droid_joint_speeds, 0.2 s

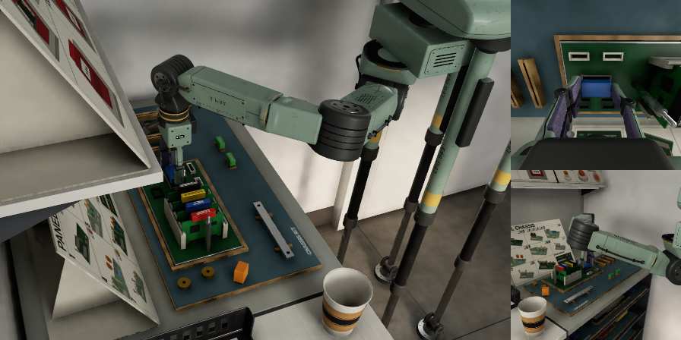R joints -45 107 90 103 73 86 -57, 715 -65 64, 0 0 -100, 0 100 0, 49. Torso joints 557. Base. Camera 1024 915 932, -36 -68 -64, -91 41 8

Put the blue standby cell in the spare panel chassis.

[0.00, -0.03, 0.03, 0.01, 0.03, -0.03, -0.01, 0.67, 0.000, 0.000, 0.000, 0.00]
